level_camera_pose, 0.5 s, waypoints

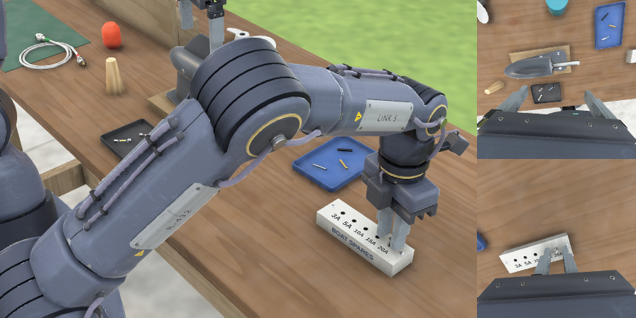R 216 696 727, 0 100 0, 46 0 -89, 22. L -72 523 1039, 0 100 0, 46 0 -89, 110. Camera 744, -1 60 80, 100 2 0
R554674432500600500546500411022 L482631510500600500546500411110

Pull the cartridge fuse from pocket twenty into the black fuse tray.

R554674432500600500546500411014
